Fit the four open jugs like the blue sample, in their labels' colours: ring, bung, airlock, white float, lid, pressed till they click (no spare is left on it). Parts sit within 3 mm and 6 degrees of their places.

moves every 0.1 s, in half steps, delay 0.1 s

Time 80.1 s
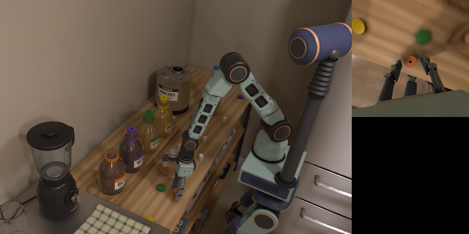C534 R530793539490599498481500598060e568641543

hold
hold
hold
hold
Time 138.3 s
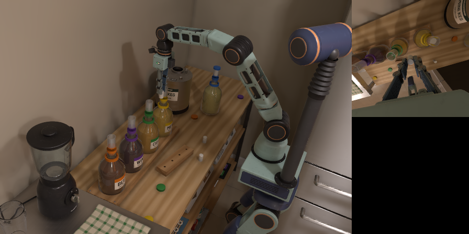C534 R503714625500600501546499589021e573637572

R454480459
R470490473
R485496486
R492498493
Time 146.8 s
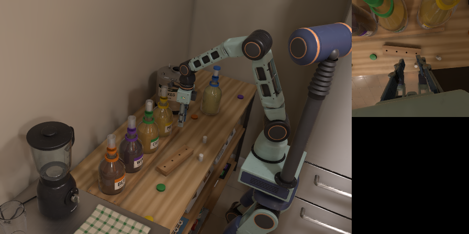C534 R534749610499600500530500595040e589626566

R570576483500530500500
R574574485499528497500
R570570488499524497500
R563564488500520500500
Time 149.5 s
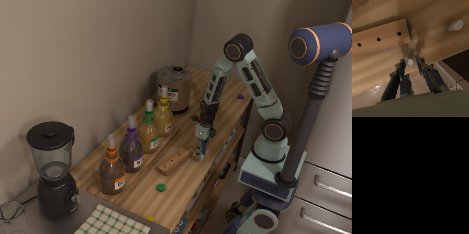C534 R561791604500600500559500581029e576637582

hold
hold
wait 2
R497478498
R490452497
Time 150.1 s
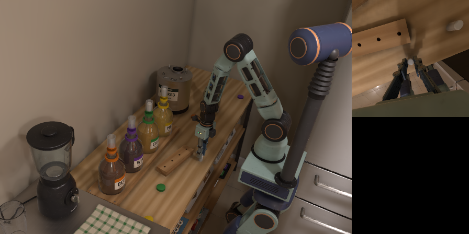C534 R561791604500600500559500581021e576637582

R471430490500494500500
R453422486500488500500
R437418481500486500500
R431422480500486500500
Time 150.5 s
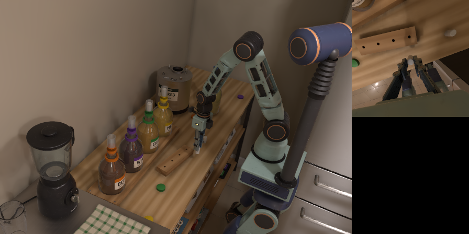C534 R554775602500600500554500584021e583630571

R424426479500486500500
R423428478501486498500
R421428477500486500500
R424428476500486500500
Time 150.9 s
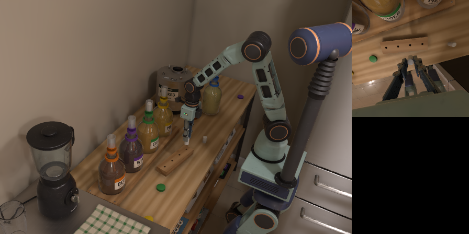C534 R538759597500600500545500589021e588626562

R425426477500486500500
R425426477500486500500e494504483
R425426477499486502500
R425428477499488502500
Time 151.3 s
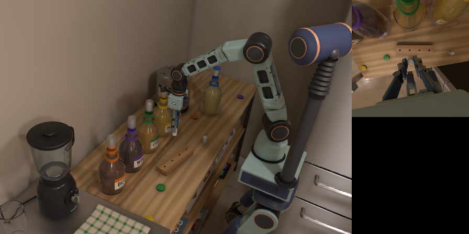C534 R522743592500600501536499593021e588626559

R424426479500488500500
R424428479500486500500
R424430476500486500500
R423434478500486500500
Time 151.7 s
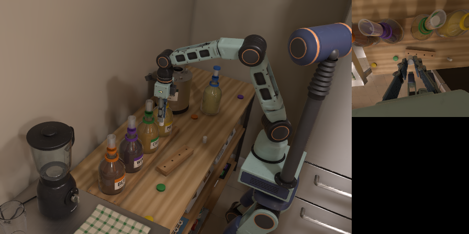C534 R505726587500600501526499596021e584628557

R416438476499486502500
R413444474497486501500
R416456476497490501500
R418466477499492502500
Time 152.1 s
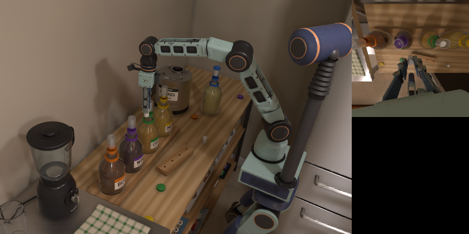C534 R488713582500600500517500599021e573635557

R434480482
R456492488
R477498496
R488498497
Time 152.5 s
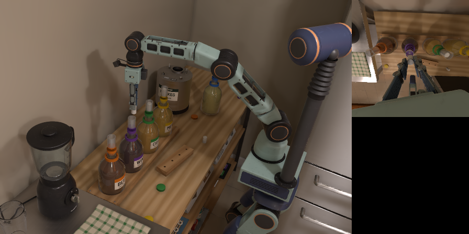C534 R475708578500600500514500599021e561645558

R496500500
hold
hold
hold
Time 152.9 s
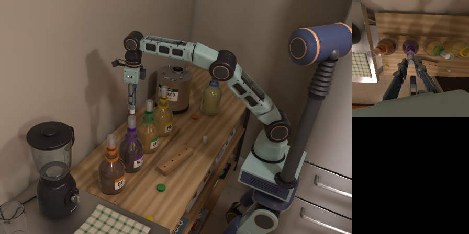C534 R475708578500600500514500599021e560647559

hold
R500516500
R500532500
R500546500
R500550500
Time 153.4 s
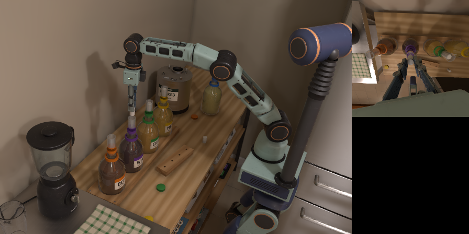C534 R475712579500600500514500599021e560647559

R500540500
R500526500
R500514500
R500508500
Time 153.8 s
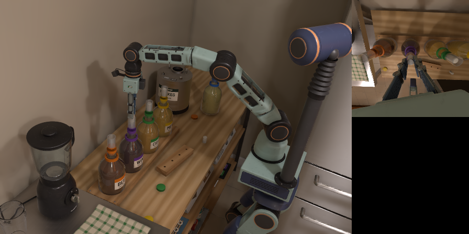C534 R474720579500600500514500599021e560647558

hold
R500500500500500500519
hold
hold
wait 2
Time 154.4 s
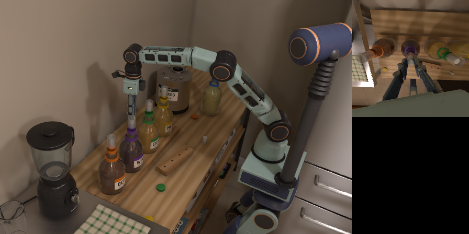C534 R475721578500600500514500599021e560647558

hold
hold
hold
hold
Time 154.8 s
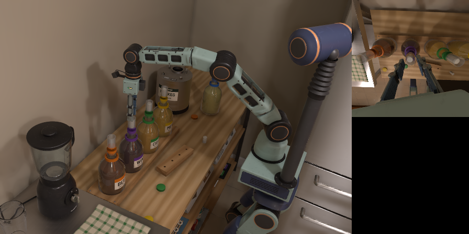C534 R474721578500600500514500599040e560647558

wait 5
R507486504
R519472511
R543476525502508501500
R565492539503514502500
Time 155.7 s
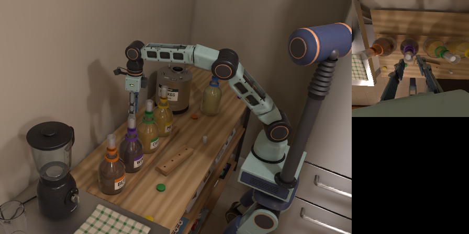C534 R477718580499600500515500599040e562645558

R579506547503518502500e563446491
R586518551503520502500
R585530553505522503500
R584538554505522503500
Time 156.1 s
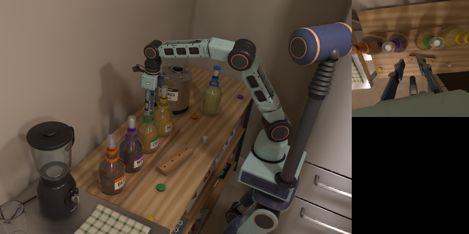C534 R495720590497600503528498596040e575634557

R582546553503522502500
R578550553503522502500
R573554553505522503500
R572556552505520503500
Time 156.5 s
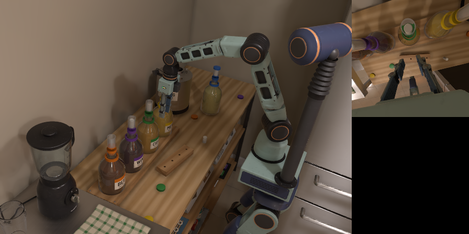C534 R512731602495600506544497590040e586627559

R571562549503522502500
R570564551502522504500
R570564551504522505500
R570562551504522505500
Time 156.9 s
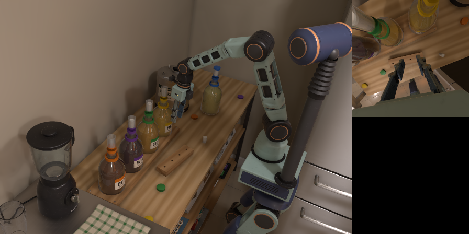C534 R528744613493599509558496581040e590625562

R570562551504522505500
R572562552502520504500
R572558552501520505500
R572558552503522506500
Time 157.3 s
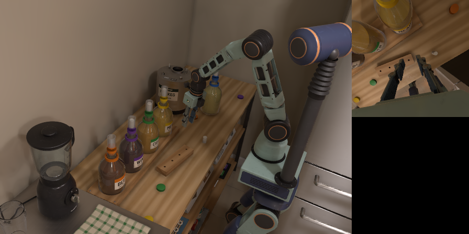C534 R543758624491599513570497571040e590626566

R573556553503522506500
R573554550504520505500
R573552550502516504500
R563548542501512503500
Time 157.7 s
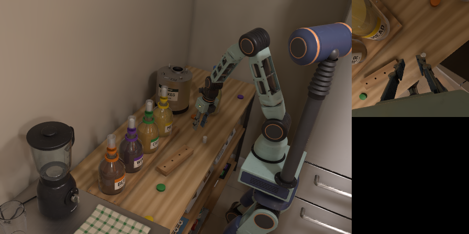C534 R559770635489598517581499559040e589628577

R548538533
R529524522
R516512512
R506506506
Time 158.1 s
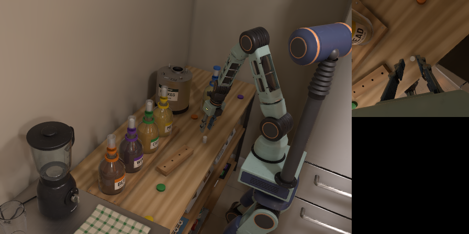C534 R569777642489598517583500556040e592631590

R502502501
hold
hold
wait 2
R500524500
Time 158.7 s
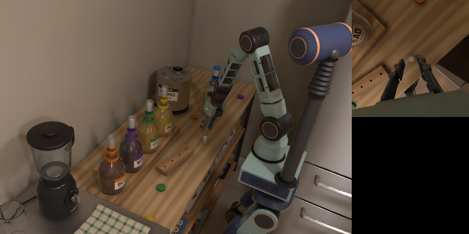C534 R569778642489598517583500556040e592632591

R502546501
R502554501
R500546500501500503500
R499532497
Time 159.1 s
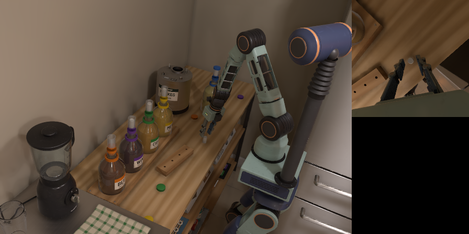C534 R569787642489598517583500556040e591636599

R500514500
R500504500
R500502500
R500502500
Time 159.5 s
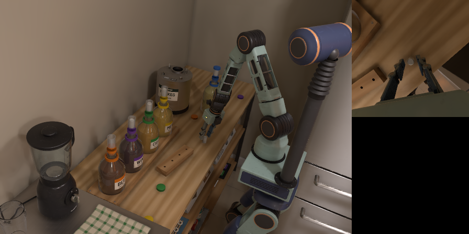C534 R569790642488598518583500556040e593639604

hold
hold
R500500500500500500478
hold
hold
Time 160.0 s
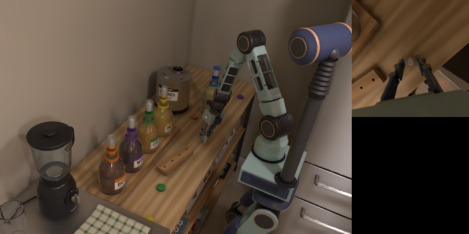C534 R569790642488598518583500556039e593639605

hold
hold
hold
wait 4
R496478495
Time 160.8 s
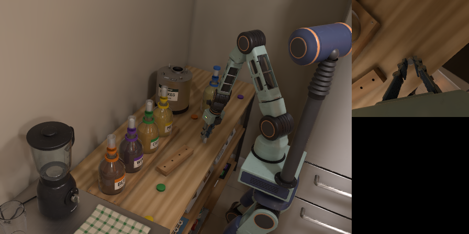C534 R569790642488598518583500556021e593639605

R488454488498498499500
R472440472499492497500
R452436455499484497500
R439440446499480497500e479472402
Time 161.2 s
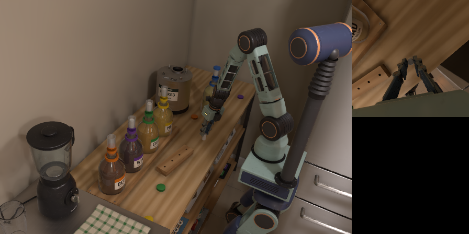C534 R566782639488598517581500558021e591634594

R433444440499478497500e487476409
R431446436498478499500e497480422
R429448435498478499500e506482434
R429450435498478499500
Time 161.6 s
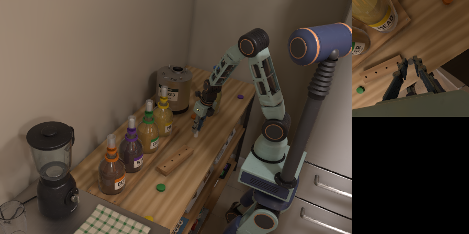C534 R552769627487598514571500570021e588628574

R429452435498478499500
R430452433498478499500
R429452432500478500500
R429452435499480502500
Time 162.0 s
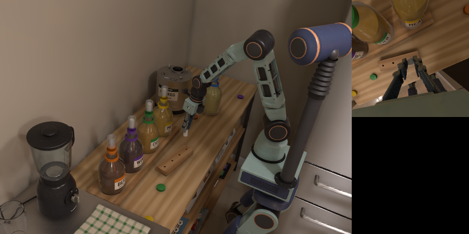C534 R537758612486598511559499581021e591625564

R431450436497480501500
R429448435497478501500
R429448435500478500500
R431450436500478500500
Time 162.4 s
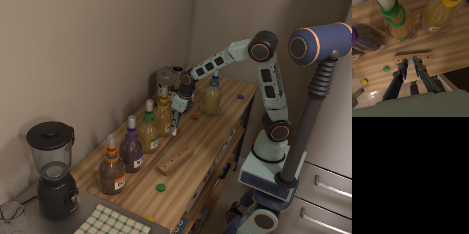C534 R521747598484598508545500589021e593624558

R431450436499478502500
R431450436499478502500
R431448436499478502500
R431450436499480502500
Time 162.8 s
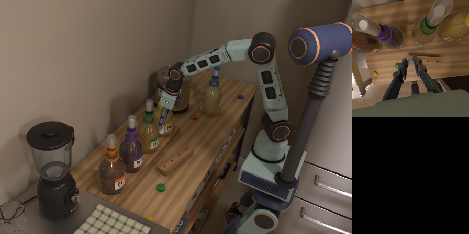C534 R506736584483598506530500595021e591625555

R430448438499480502500e472514481
R430450438499478502500
R428452437499478502500
R426454436498478503500
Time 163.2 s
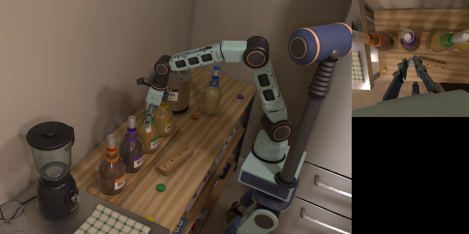C534 R491724570482598503515500599021e585628551

R425456435500478504500
R425460435501480503500
R425464435501480503500
R427468438498486503500
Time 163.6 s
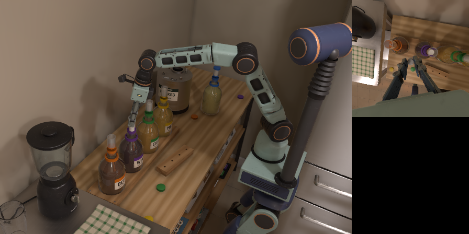C534 R475715556481598500499500600021e575634548

R434472442498492503500
R447480457
R463488469
R481494484
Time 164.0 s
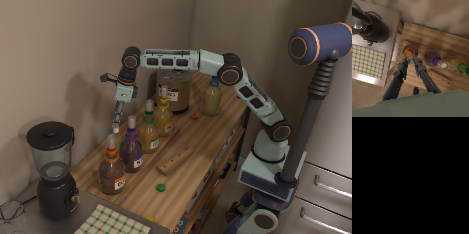C534 R461709544480598499491500600021e563645546

R491496495
hold
hold
hold
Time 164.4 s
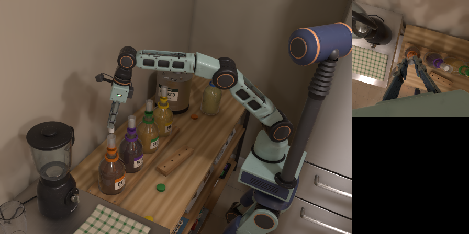C534 R458708542479598498491500600021e560648545

hold
hold
R501524498
R501548498
R501556498
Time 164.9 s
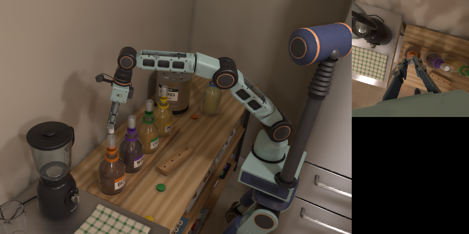C534 R458710542479598498491500600021e560648545

R500548500
R502532501
R500516500
R500504500
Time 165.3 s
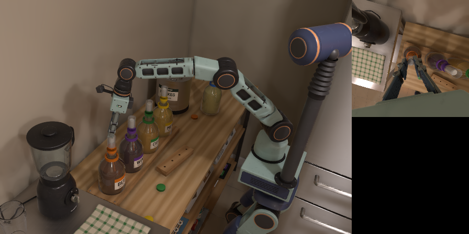C534 R458720542479598498491500600021e561647544

R500502500500500500519
hold
hold
hold
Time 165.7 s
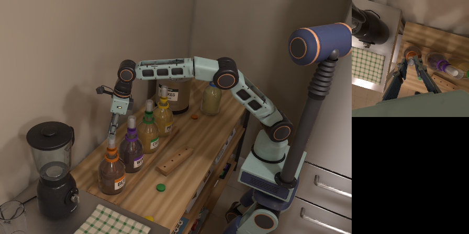C534 R458721542479598498491500600027e561647544

hold
hold
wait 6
R508488502
R515478502
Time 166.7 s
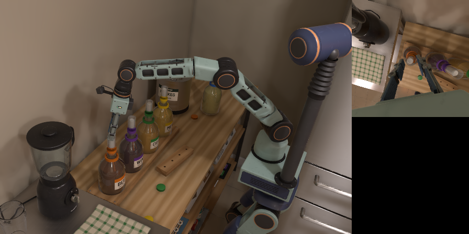C534 R458720542479598498491500600041e561647544

R512482500
R503494499
hold
hold
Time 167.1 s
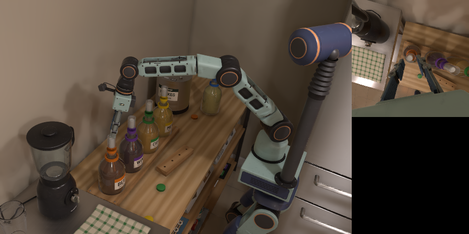C534 R460718542479598498491500600041e563645545

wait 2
R500500500
R501500503 B500501500
R503500506 B500503500
R506500510 B500505500
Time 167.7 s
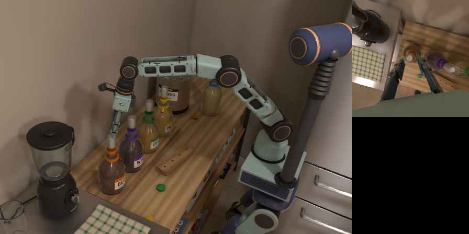C534 R460718542479598498491500600041e562645545

R506500513 B499507500
R507500516 B499509500
R508498518e507492500 B499511500
R508500521 B500512500
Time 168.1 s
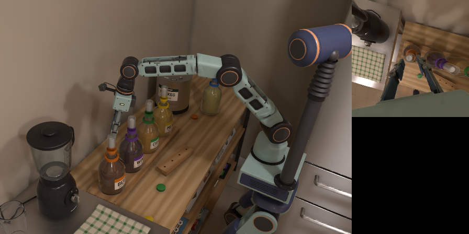C534 R460717542479598498491500600041e563644543

R512500523 B500514500
R512500528 B499515500
R513500529 B499515500
R513500526 B499515500
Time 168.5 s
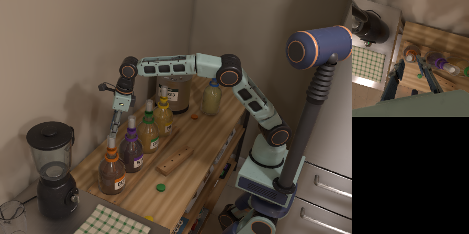C534 R460717542479598498491500600041e562641539

R513500529 B499516500
R513500529 B499516500
R513500526 B499515500
R512500528 B499515500
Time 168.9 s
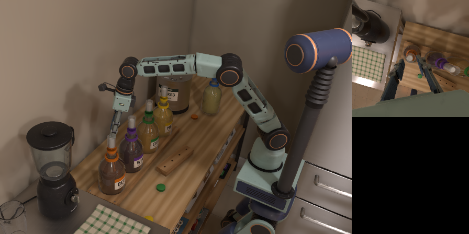C534 R460717542479598498491500600041e562639535

R509500524 B499514500
R508498521 B500512500
R509500519 B500510500
R508500518 B500509500
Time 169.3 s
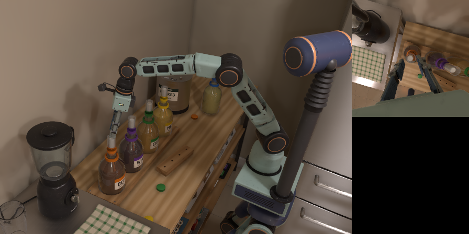C534 R460717542479598498491500600041e561638532

R506500513 B499507500
R505500508 B499505500
R503500506 B500503500
hold
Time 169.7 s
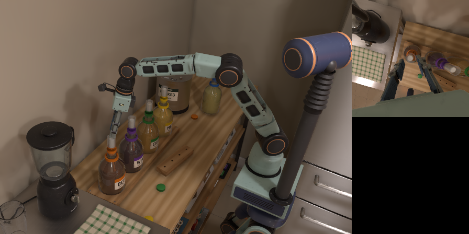C534 R460717542479598498491500600041e561637530

hold
hold
hold
hold
R496502500501500491500
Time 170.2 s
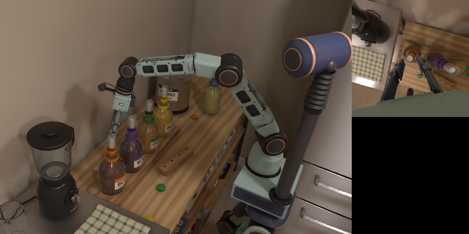C534 R460717542479598498491500600041e560637530

R490504501502500480500
R486510501502500473500
R489512498502500473500
R496510500501500482500
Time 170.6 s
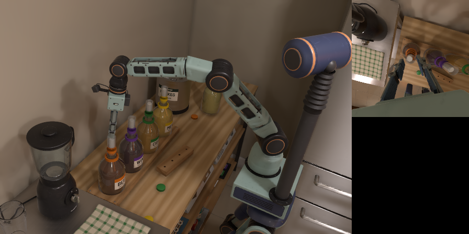C534 R458718542491600499491500600041e551645530

R500508500501500491500
hold
R500500500
hold
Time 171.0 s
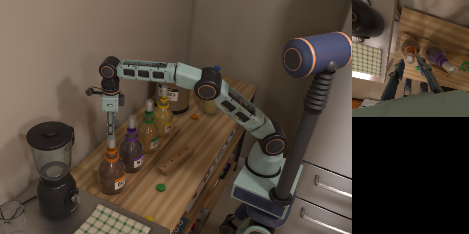C534 R458720542500600500491500600041e545652531

hold
hold
R497498512
R497496524
R499498530
